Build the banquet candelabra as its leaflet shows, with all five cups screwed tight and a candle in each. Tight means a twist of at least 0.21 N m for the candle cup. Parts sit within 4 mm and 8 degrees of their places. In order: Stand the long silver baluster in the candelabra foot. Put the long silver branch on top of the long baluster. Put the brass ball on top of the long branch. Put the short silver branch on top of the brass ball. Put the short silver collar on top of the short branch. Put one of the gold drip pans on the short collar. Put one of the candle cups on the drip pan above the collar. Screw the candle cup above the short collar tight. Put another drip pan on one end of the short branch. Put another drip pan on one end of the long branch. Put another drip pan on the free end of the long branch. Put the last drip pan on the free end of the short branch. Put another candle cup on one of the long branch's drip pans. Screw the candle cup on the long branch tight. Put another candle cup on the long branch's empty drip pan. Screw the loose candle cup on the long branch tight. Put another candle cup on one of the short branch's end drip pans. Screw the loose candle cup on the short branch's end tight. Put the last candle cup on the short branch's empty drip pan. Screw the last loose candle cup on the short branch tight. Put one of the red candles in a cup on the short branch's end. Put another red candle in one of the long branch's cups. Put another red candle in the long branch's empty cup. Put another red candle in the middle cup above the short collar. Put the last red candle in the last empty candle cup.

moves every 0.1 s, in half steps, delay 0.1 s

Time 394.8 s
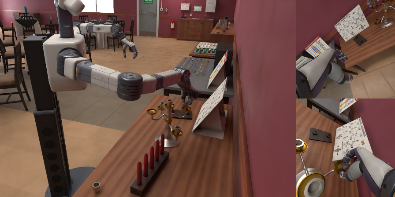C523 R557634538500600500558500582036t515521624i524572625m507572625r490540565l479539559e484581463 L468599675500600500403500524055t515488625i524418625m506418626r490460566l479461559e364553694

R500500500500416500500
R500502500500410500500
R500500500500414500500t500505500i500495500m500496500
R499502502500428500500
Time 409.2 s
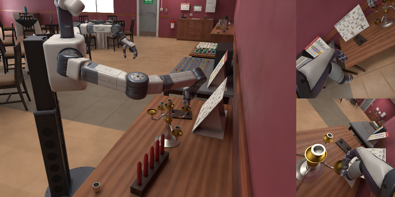C523 R557634538500600499510501600022t514528624i524565625m506565624r490540565l478540558e488585473 L468599675500600500403500524055t515488625i524418625m506418626r490460566l479461559e364553694

R500498500500590500500t503517495i498490497m500494498r500500497
R499498502501584498500t503518495i498488497m500492498r500500497l501501498
R502498501501580498500t503520494m500492497l501501498
R500498500501578498500r500500497l500500498
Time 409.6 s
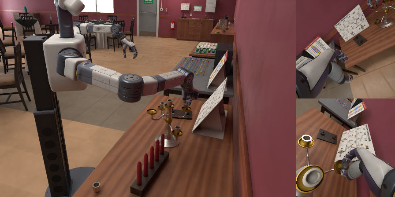C523 R557634538500600500565500576022t514528624i524565625m506565624r490540561l479540555e483581462 L468599675500600500403500524055t515488625i524418625m506418626r490460566l479461559e364553694

R500500500500578500500t503518494i498490497m500493497r500500497l500500498
R502500501500582500500t502514496i499493498m500495498l500500498
R502500501500592500500t502512497m500496499r500501498l500501498
R502500501500600500500t502511497r500501498l500501498
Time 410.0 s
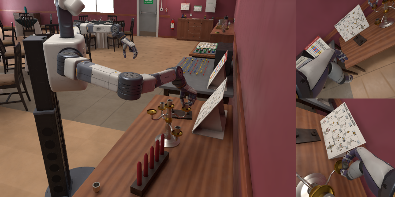C523 R557634538500600500597500526022t514528624i524565625m506565624r490540558l479541553e485580464 L468599675500600500403500524055t515488625i524418625m506418626r490460566l479461559e364553694

R502500501500606500500m500497499
R502500501500608500500i498494498r500501499l500501499e533504580
R502500501499610502500t503511497
R503500499499610502500r499502499e531502602
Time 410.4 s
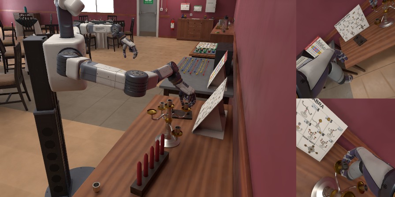C523 R557634538500600501588500452023t514527624i524565625m506565624r490541557l478542551e491581479 L468599675500600500403500524055t515488625i524418625m506418626r490460566l479461559e364553694

R501500498499612502500t504514496i499494498m500496498
R500500500497606501500t504517495i499493498m500495498
R500500500499586502500t504520495i499492498m500495498
R500500500499558502500t503514496i499494498m500496498
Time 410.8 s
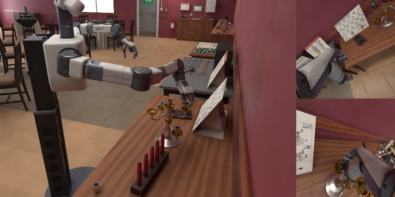C523 R557634538501600500534500406022t513527624i523564625m506565624r490543556l478542551e494583499 L468599675500600500403500524055t515488625i524418625m506418626r490460566l479461559e364553694

R501500498499510502500t501503499i500498499m500499499
R501500498499464502500t501498500i500501500m500501500e499492466
R501500498502424501500t501496500i500503500m500503500
R501500498501402503500t500496500i500505500m500504500
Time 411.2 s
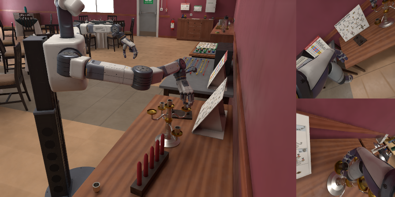C523 R558634538501600500550500414027t514524624i524566625m506567624r490543556l478542551e494582494 L468599675500600500403500524055t515488625i524418625m506418626r490460566l479461559e364553694

R498502499499394502500i500504500e481488399
R497502501500390500500
R497502501502388501500t500499500i500502500m500502500r500499502l500499501
R498500499501390503500t501500500m500502501r500498506l501498505e465494412
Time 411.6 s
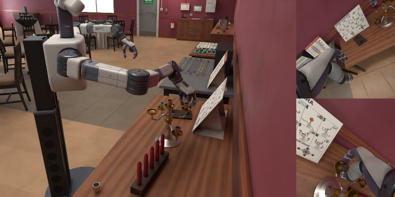C523 R557634538500600499596500474033t514522624i524570625m506570624r490542556l478542551e489581474 L468599675500600500403500524055t515488625i524418625m506418626r490460566l479461559e364553694

R498500499502392501500r500500505l500499503
R498500499502396501500i500501501r500499503l501498505e473486443
R501500498503406499500m500501500r500500502l500499504
R503498499503416499500r500500502
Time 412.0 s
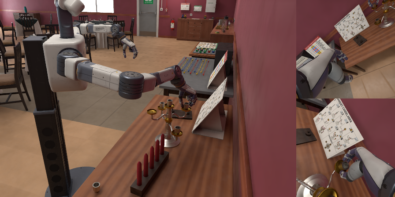C523 R557634538500600499589501545035t514522624i524572626m506571625r490541562l478539557e484578462 L468599675500600500403500524055t515488625i524418625m506418626r490460566l479461559e364553694

R502500501502420501500r500500502
R503500499502422501500r500500502l501500501
R501502498502422501500r500500502l501500501
R501502498503418499500r500500502
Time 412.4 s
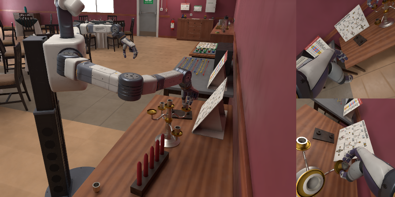C523 R557634538499600499551501586035t514522624i524572626m506572625r490541564l479539559e484582464 L468599675500600500403500524055t515488625i524418625m506418626r490460566l479461559e364553694

R500500500501412498500
R501500503500410500500t501504501i500493500m500496501r500499501
R501500503500420500500
R499500502500446500500m500495500
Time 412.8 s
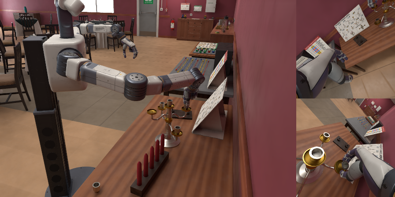C523 R557634538500600500492500600029t515525625i524567626m506569626r490540566l479539559e490585479 L468599675500600500403500524055t515488625i524418625m506418626r490460566l479461559e364553694

R500500500500492500500i500498499m500499499
R499500497498536499500t501512497i499493498m500495498r500500499l500500499
R501500496498572499500t502523492i498488496m500491496r500500497l500500497e474494420
R499500497500590500500t503525491i498486496m500490496l501500497 Le498494499
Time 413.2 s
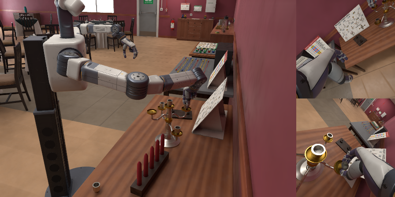C523 R557634538500600499509501600023t514528624i524566625m506565624r490540565l479539558e488584473 L468599675500600500403500524055t515488625i524418625m506418626r490460566l479461559e364554694

R500500500502590501500t504522493i498485496m500490497r500500497
R499498502501584498500m500491497r500500497l501501498
R499498502501582498500t504520494l500500498
R499500502500580500500t504517495i498489497m500494498r500500497l500500498e491488482
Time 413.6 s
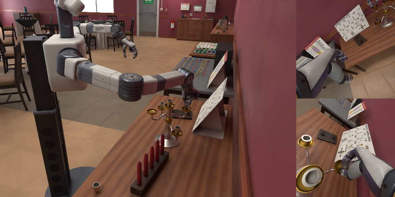C523 R557634538500600500566500575022t514528624i524565626m506564624r490540561l479540555e484580462 L468599675500600500403500524055t515488625i524418625m506418626r490460566l479461559e364553694

R499500502500578500500t504513497i498491498m500496499r500501497l500500498
R499500502500582500500t504508498i498493498m500498499l500501498
R499500502498588499500t504506499i499494499m500499500r500501498l500501498
R501500503497596501500t504504499i499495498m500499500r500501498
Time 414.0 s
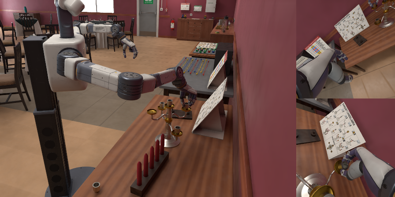C523 R557634538500600501597500526023t514527624i524565626m506565624r490541558l479540553e484579464 L468599675500600500403500524055t515488625i524418625m506418626r490460566l479461559e364553694

R501500503497604501500m500499500r500502499
R501500503498610499500t503506499e533504580
R501500503498612499500t503509498i499493498m500498499
R502500501497610501500t504515497i498491498m500496499
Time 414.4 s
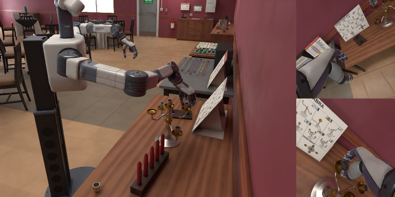C523 R557634538500600501587500451024t515526624i524565625m506565625r490543557l478541552e491581479 L468599675500600500403500524055t515488625i524418625m506418626r490460566l479461559e364553694

R502500501499610502500t504519495i498489497m500494498l500501500e525508610
R502500501499606502500t505519495r499500499l500501499
R501500503497586501500t505517495i499491497m500496498
R501500503497562501500t505515497i499492498m500497499
